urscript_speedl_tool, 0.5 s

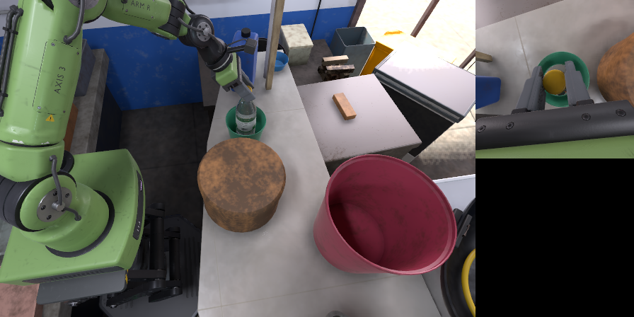R 32 532 533, 56 83 2, 4 -1 -100, 30. Camera 750, 0 86 51, 100 0 0

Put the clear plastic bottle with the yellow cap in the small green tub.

speedl(in_tool([-0.011, -0.001, 0.014, 0.00, 0.00, 0.00]), a=5)
rq_move(255)
